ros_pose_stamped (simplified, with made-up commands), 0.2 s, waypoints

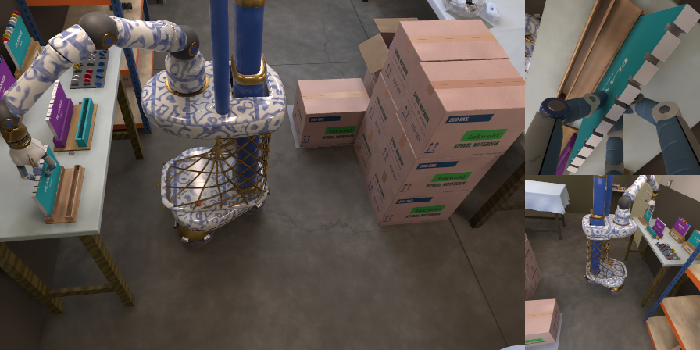R 507 372 886, 0 -1 -100, 100 1 0, 7, tips 0 -14 146, 6 8 143, -7 8 143. Base. Camera -19 1178 1915, -12 -58 -80, -99 12 6
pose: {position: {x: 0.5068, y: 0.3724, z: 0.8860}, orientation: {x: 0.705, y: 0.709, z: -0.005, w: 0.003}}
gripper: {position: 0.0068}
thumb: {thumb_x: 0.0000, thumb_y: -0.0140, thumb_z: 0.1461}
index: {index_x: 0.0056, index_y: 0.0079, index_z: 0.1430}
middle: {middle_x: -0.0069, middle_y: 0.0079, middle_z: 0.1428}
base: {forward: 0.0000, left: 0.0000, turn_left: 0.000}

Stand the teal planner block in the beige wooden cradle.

pose: {position: {x: 0.5075, y: 0.3716, z: 0.9082}, orientation: {x: 0.705, y: 0.709, z: -0.004, w: 0.004}}
gripper: {position: 0.0000}
thumb: {thumb_x: 0.0000, thumb_y: 0.0042, thumb_z: 0.1357}
index: {index_x: -0.0042, index_y: -0.0061, index_z: 0.1341}
middle: {middle_x: 0.0034, middle_y: -0.0051, middle_z: 0.1349}
base: {forward: -0.0002, left: -0.0001, turn_left: 0.000}
